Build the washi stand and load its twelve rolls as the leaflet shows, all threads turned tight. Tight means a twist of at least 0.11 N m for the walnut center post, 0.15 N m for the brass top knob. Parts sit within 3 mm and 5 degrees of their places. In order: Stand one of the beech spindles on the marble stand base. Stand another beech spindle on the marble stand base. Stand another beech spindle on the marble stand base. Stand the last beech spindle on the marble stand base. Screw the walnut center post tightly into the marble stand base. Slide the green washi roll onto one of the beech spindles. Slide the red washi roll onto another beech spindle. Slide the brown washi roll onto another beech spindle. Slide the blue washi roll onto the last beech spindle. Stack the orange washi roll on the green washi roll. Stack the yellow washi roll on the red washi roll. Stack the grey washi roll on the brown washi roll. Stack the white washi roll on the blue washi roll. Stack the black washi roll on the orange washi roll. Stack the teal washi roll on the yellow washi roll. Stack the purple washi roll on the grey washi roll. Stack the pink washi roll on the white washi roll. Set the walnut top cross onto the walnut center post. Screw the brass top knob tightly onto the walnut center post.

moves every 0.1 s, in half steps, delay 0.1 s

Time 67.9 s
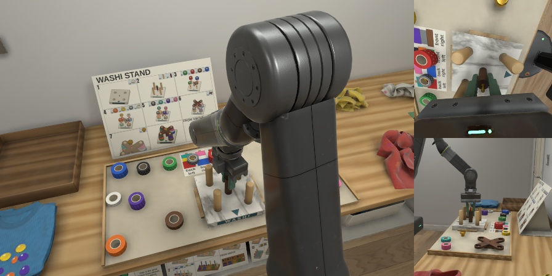C542 R510661380500600500531500405022e519533319

R499500498500614500500
R499500498500614500500
R499500498500614500500
R499500498500614500500
R499500498500616500500
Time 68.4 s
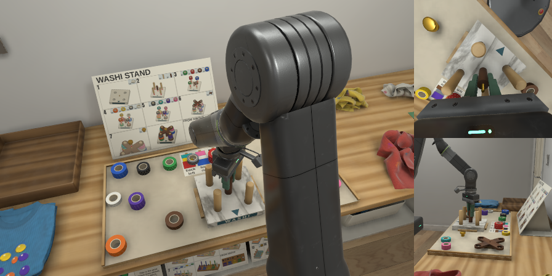C542 R510661380500600500432500427022e519533319

R499500498500616500500
R499500498500614500500
R499500498500614500500
R499500498501614502500
R499500498501614502500
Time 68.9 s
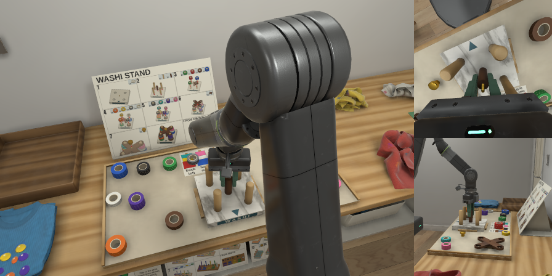C542 R510661380500600500403500525022e519533319

R499500498500614500500
R499500498500614500500
R499500498501614502500
R499500498500616500500
R499500498500616500500
